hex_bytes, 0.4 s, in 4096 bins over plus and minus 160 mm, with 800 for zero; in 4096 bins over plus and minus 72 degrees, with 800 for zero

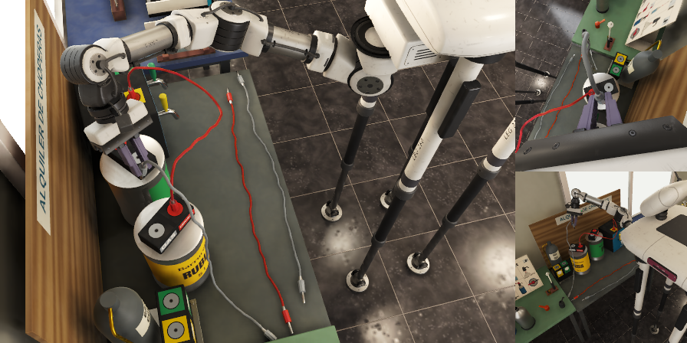R -228 824 519, 28 89 -36, -67 -8 -74, 15. Base. Camera 1305, 0 85 52, 100 0 0

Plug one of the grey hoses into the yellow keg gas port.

741904C3B84E96C83EFF0800800800
